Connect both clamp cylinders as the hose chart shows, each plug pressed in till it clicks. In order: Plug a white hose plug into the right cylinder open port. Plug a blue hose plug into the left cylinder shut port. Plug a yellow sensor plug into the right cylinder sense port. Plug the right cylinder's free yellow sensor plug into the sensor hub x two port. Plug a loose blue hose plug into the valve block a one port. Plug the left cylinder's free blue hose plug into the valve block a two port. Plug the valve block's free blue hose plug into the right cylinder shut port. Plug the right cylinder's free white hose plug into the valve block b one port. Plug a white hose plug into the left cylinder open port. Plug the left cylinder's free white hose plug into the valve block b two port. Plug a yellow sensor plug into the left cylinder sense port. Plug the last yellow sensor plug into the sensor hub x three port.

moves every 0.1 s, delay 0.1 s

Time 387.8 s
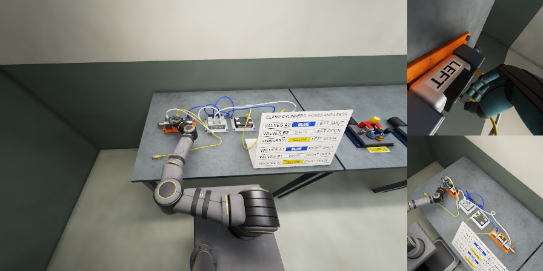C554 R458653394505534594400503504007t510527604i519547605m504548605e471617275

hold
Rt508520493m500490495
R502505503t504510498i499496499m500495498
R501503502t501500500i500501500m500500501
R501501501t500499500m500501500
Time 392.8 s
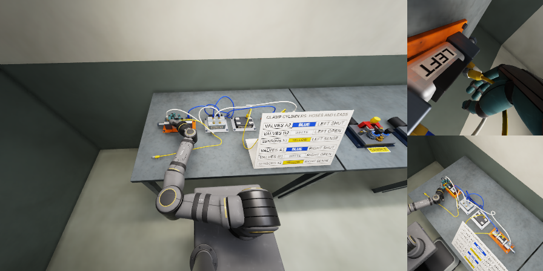C554 R458648394504516599400500504012t513527604i521553606m505551605e472625271

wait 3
R501499500
R501498499
hold
R501499499
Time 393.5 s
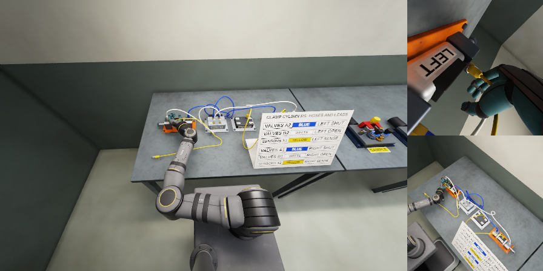C554 R458647394504516599400500505017t513525605i520554605m505554606e472625270

hold
hold
Rt499503500m500498500
R501499499t499506500i500496501m500494500
R500496492497501502500
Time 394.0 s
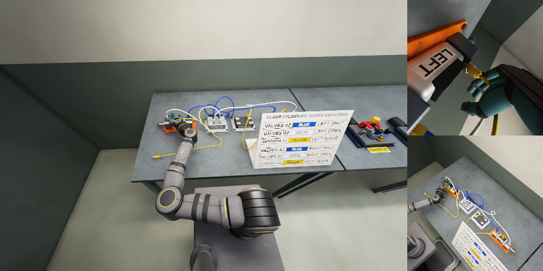C554 R458647393504516599400500504017t513525605i520554605m505554606e472625270

R500493483494502504500t500506500i500495500m500494500
R499490472488505508500t500506500i500493500m500494500
R499489464483507511500t500505500i500493500m500494500
R498492465479509514500t500506500i500493500m500494500
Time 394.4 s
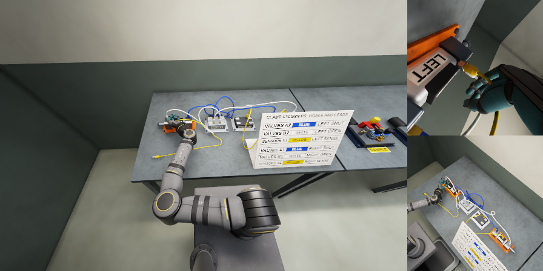C554 R458646389506521598400496507003t513532605i520549606m505547606e471620266

R498496471477509515500t500506499i500492498m500494499
R497500478476510516500t500506499i500493498m500494499e505446491
R497501482475510516500t500507498i499496499m500496498e508447498
R498502484475510516500t501512496i498496498m499495497
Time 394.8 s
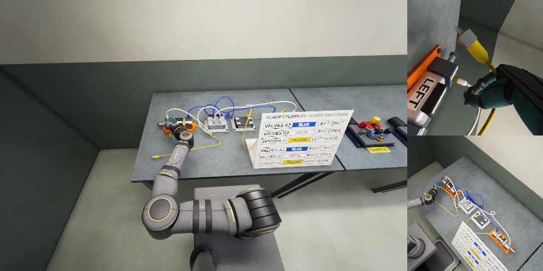C554 R457645378509545589403483519000t513535605i521541605m506541606e471603259

R498503485475510516500t501515495i497494498m499493496
R498504487475510516500
R498505487475510517500
R498507488475510517500
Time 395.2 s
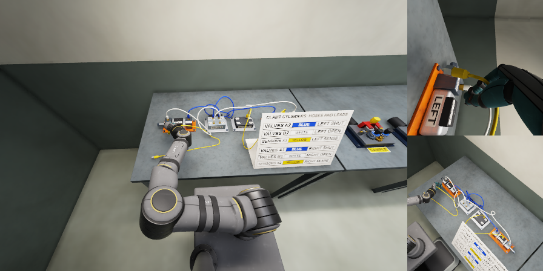C554 R456647373508569572411473536000t513536605i520540605m506541606e475587261

R499509489475510517500t501514495
R499512490475510516500
R500513491475510516500e522473528
R500516491475510516500
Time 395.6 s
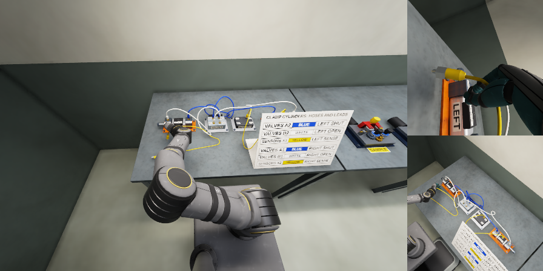C554 R455650369501585553420469552000t513536605i520541605m507541606e482574268

R501518492475510517500
R501520493475510517500
R502521494475510517500
R502522494475510517500
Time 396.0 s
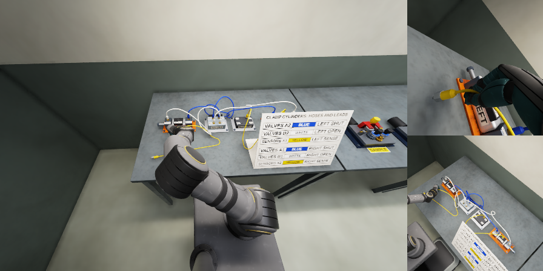C554 R455657364487596525434473570000t513536605i520541605m507541606e488568278

R502523494475510516500e509505530
R502521495478509514500
R501517496482507511500
R502511498489504507500
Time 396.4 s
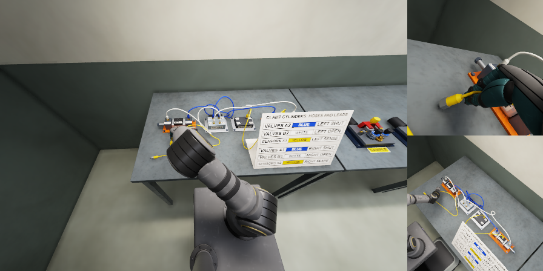C554 R454665362471596501447483583000t513536605i520541605m507541606e491569287

R501505499494502504500
hold
hold
R501500500
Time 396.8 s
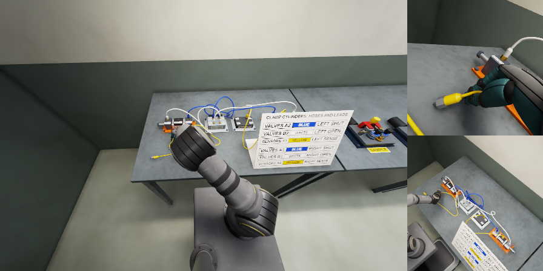C554 R454667361465593493451488586000t513536605i520541605m507541606e492570291

hold
R501500500500499500500t501510496i499496498m498497497
R501499500500496500500t500496500i501509502m500508500
R500499500500493500500t500479500i502521501m500522500
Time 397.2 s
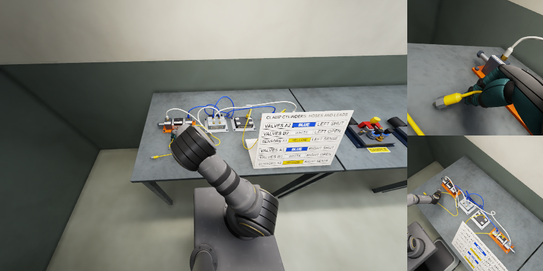C554 R454668361465593493451488586000t513537605i520541605m506541606e492570291

R500499501500489500500t500473500i501524501m500522501
R499500501500485500500i500518499m499520499
R499499501500482500500i498511499m499511499
R499499500500481501500
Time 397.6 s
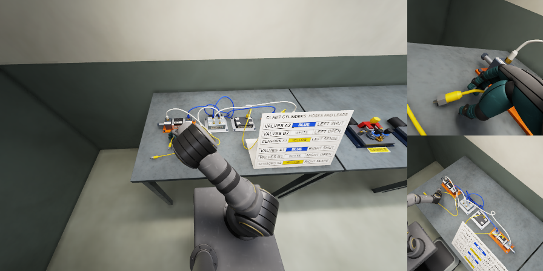C554 R454668361466593489442488581036t513514605i521564606m506563606e493571293

R499499500500480501500m500502500
R500500500500481500500
R500500500500482500500
R500500499500486500500
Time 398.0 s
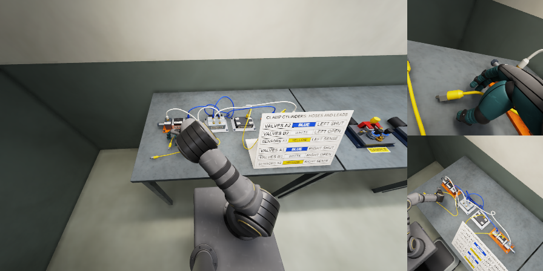C554 R453667360469593482426488566046t513510605i520568606m505569605e494574298

hold
R501499500
hold
hold
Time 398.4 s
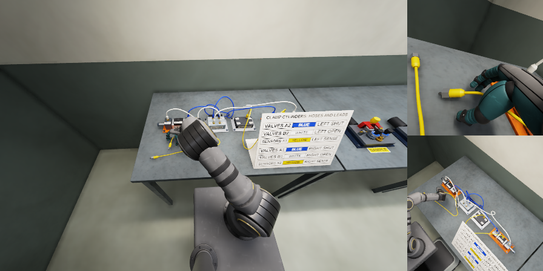C554 R453668360471593479419488557046t513510605i520568606m505569605e495575300

hold
R499499498503498497500t500505500i500495500m500495500e495500494
R497498496507496494500
R495497493512493490500t500505500m500495500
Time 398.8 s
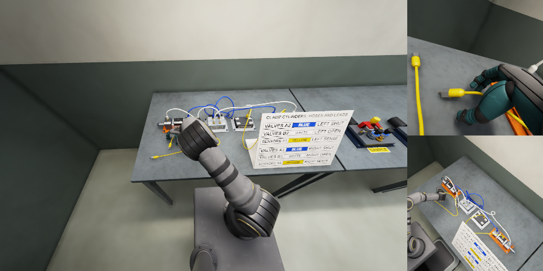C554 R453668360473594480418488556042t513512605i520566606m505566605e494575300

R494496491516492487500t500505499i500494499m500495500
R493497489519490485500t500505499m500496500
R493498488520490484500t500502500i500498500m500499500
R493501488519490485500t500509499i500496500m500496499
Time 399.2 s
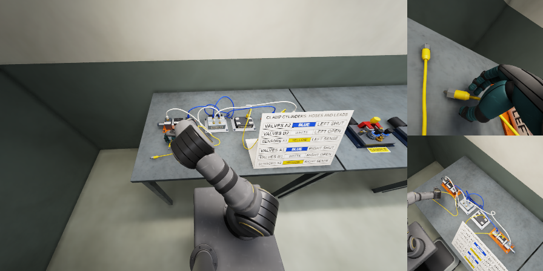C554 R451667357488599495411492546030t513517604i520560605m505561605e492573293

R494503489518491486500t500499500i500501500m500499500
R495504491515492488500t500508498i500496499m500495499
R496503493511494491500t500498500i500501500m500501500
hold
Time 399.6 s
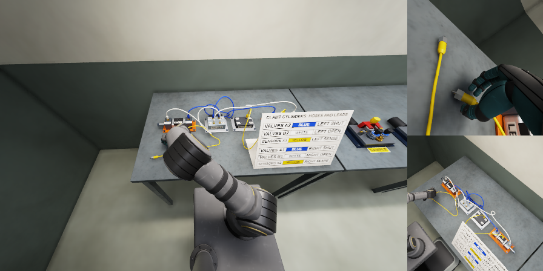C554 R449668355503599514407498536023t513522603i520558605m505558605e489570285

Rm500502501
R501500500501500499500t500498501
hold
hold
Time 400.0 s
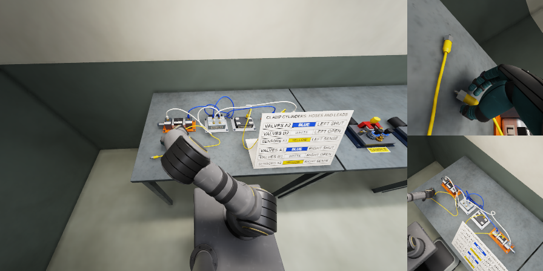C554 R449668354506598517406500534028t513519604i520559605m505560605e488570283

hold
Rt500506500i500496500m500495500
hold
Rt500506500i500496500m500495500
Rt500505500i500496500m500495500
